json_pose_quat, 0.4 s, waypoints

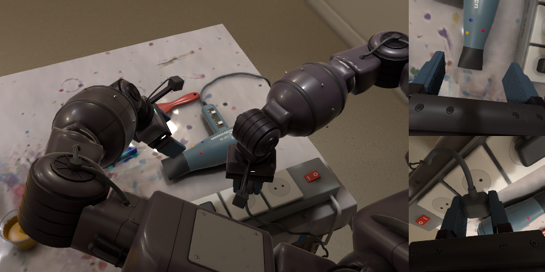R 528 164 118, 4 -1 -100, 47 88 1, 33. L 695 279 147, 0 -57 -82, -100 0 0, 84. Camera 46 494 936, 59 -28 -76, -40 -92 3
{"right": {"position": [0.528, 0.164, 0.118], "rotation": [0.019, 0.245, 0.969, -0.001], "gripper": 0.033}, "left": {"position": [0.695, 0.279, 0.147], "rotation": [0.209, 0.674, -0.677, 0.210], "gripper": 0.084}}

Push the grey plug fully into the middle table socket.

{"right": {"position": [0.528, 0.164, 0.114], "rotation": [0.019, 0.006, 1.000, 0.004], "gripper": 0.023}}
